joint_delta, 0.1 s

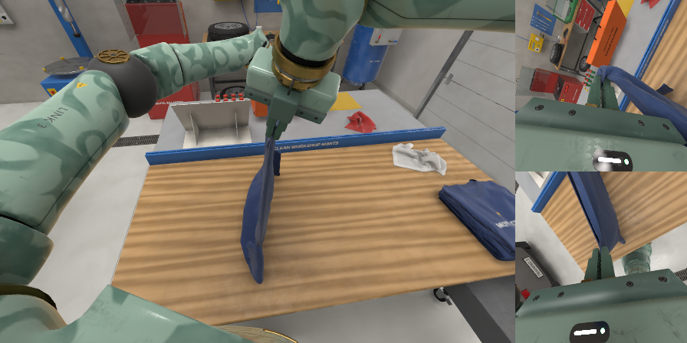R joints 117 8 -91 98 -106 89 66, 387 85 1409, 27 24 -93, 4 -97 -24, 3. L joints 96 18 -101 49 -140 46 -22, 775 196 1370, 88 4 -47, -42 -40 -82, 4. Torso joints 575. Base. Head 17 46. Camera 93 25 1614, 67 21 -72, 30 -96 0

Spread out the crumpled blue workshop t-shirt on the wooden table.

R480521486529484482512497 L473483507476486466521498 B500500500 E501500
